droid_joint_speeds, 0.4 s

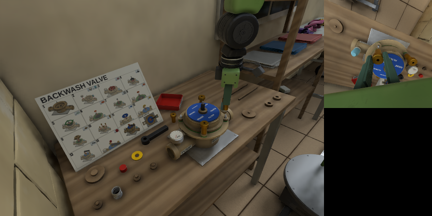R joints -5 49 122 1 9 -159, 723 54 173, 0 0 -100, 30 95 0, 26. Torso joints 861. Base. Camera 911 567 529, 7 -82 -57, -99 -1 -11

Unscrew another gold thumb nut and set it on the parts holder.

[0.16, -0.10, -0.15, -0.02, 0.25, 1.36, 0.82, 0.000, 0.000, 0.000, 0.000]
